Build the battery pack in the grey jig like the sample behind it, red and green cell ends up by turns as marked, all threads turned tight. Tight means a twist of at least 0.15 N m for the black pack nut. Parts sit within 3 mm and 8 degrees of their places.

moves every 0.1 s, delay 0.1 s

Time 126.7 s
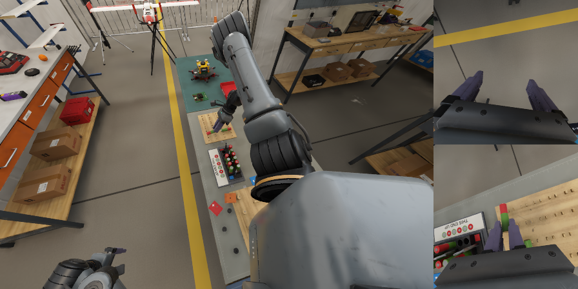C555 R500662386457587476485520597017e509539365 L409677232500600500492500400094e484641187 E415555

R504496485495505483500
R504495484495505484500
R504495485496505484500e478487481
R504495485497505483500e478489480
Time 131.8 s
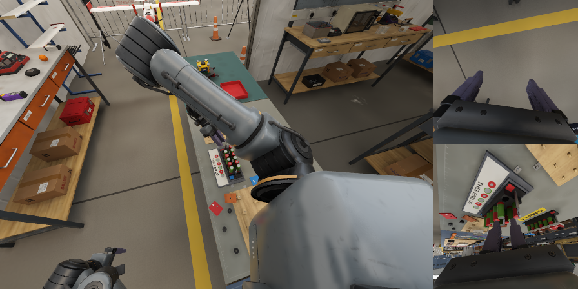C555 R510648358550580466546509589022e472530328 L409678232500600500492500400094e485641188 E415555

R507487517499495517500
R506491518499495518500
R506493518499495518500
R507496518500495517500
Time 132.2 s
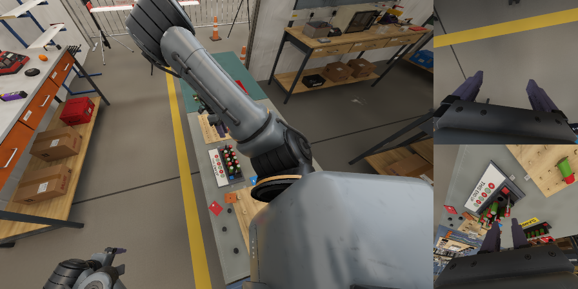C555 R512643366529590467535522591027e481524334 L409678232500600500492500400094e484641188 E415555

R507498518501494517500
R506499518501494517500
R506501518501494517500
R507503518501494518500e532498525
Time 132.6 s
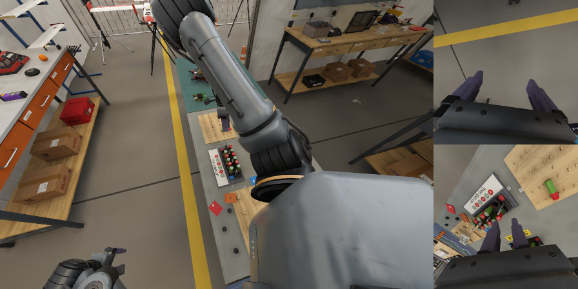C555 R515642374508595470520529594027e491522343 L409678232500600500492500400094e484641188 E415555

R507504518502495518500
R506505518503495517500
R506507518503494517500
R506509518503494517500
